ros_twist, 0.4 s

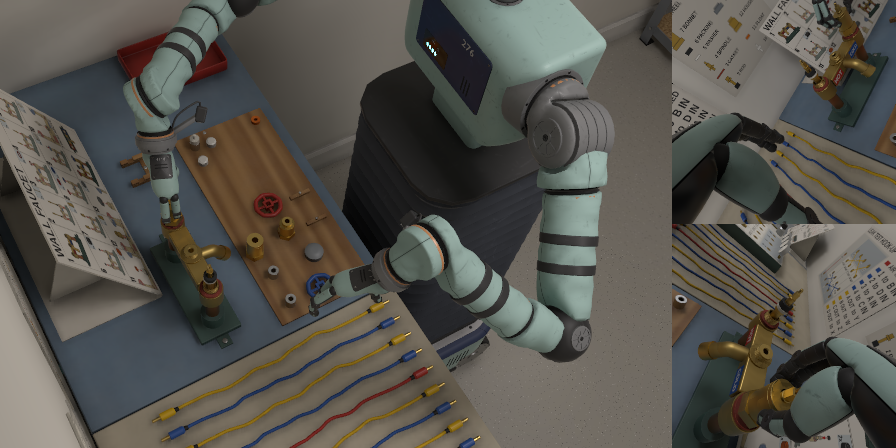R 563 -67 178, 0 -1 -100, 37 93 -1, 23, tips 13 21 104, 20 56 105, 4 57 105. L 410 254 245, 0 0 -100, -94 34 0, 81, tips 13 10 103, 18 -89 104, 3 -90 105. Base. Camera 813 694 1458, -32 -40 -86, -86 50 9

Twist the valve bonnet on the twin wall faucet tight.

right_twist: {linear: {x: 0.000, y: 0.001, z: -0.002}, angular: {x: 0.01, y: 0.01, z: -2.08}}
right_gripper: {position: 0.008}
right_thumb: {thumb_x: -0.007, thumb_y: -0.026, thumb_z: 0.022}
right_index: {index_x: 0.000, index_y: 0.010, index_z: 0.007}
right_middle: {middle_x: 0.001, middle_y: 0.010, middle_z: 0.007}
left_twist: {linear: {x: 0.001, y: 0.000, z: 0.000}, angular: {x: 0.00, y: 0.00, z: 0.00}}
left_gripper: {position: 0.081}
left_thumb: {thumb_x: 0.000, thumb_y: 0.000, thumb_z: 0.000}
left_index: {index_x: 0.000, index_y: 0.000, index_z: 0.000}
left_middle: {middle_x: 0.000, middle_y: 0.000, middle_z: 0.000}
cmd_vel: {linear: {x: 0.000, y: 0.000}, angular: {z: 0.000}}
